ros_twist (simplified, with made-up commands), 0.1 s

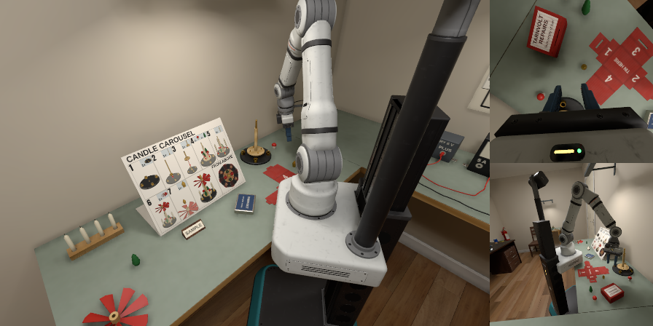R 152 -408 141, -17 -3 -99, -14 99 0, 38. Base. Camera 156 649 725, 15 -80 -58, -98 -18 -1

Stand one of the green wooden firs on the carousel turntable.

twist: {linear: {x: -0.261, y: 0.033, z: -0.088}, angular: {x: -0.07, y: 0.25, z: -0.52}}
gripper: {position: 0.038}
cmd_vel: {linear: {x: 0.000, y: 0.000}, angular: {z: 0.00}}
